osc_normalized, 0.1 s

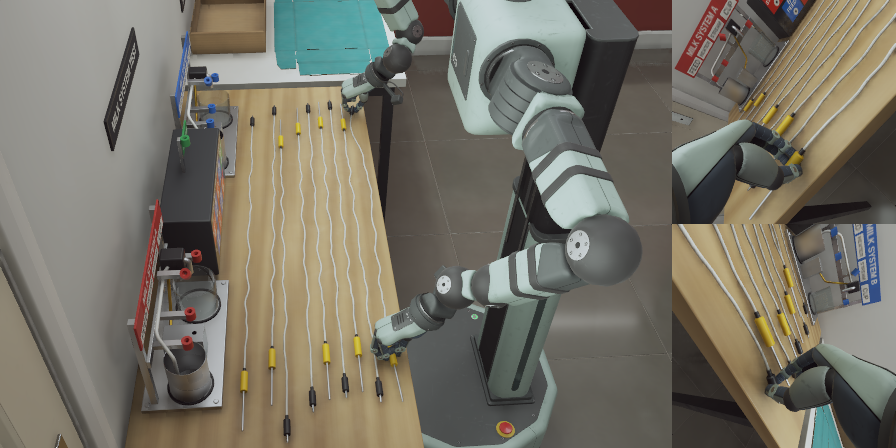R 280 -427 14, 2 -34 -94, 100 1 2, 0, tips 16 31 104, 14 49 105, 5 37 55, -8 32 49. L 277 356 12, -1 2 -100, -100 1 1, 8, tips 13 -28 105, 19 -49 105, 4 -48 105, -9 -36 47. Base. Camera 437 1113 1039, -6 -73 -68, -100 7 1

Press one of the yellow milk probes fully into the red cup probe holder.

[0.000, 0.000, 0.000, 0.000, 0.000, 0.000, 1.00, 0.000, 0.000, 0.000, 0.000, 0.000, 0.000, 0.000, 0.000, 0.000, 0.000, 0.000, 0.000, 0.000, 0.000, 0.000, 0.000, 0.000, 0.000, 1.00, 0.000, 0.000, 0.000, 0.000, 0.000, 0.000, 0.000, 0.000, 0.000, 0.000, 0.000, 0.000, 0.000, 0.000, 0.000]
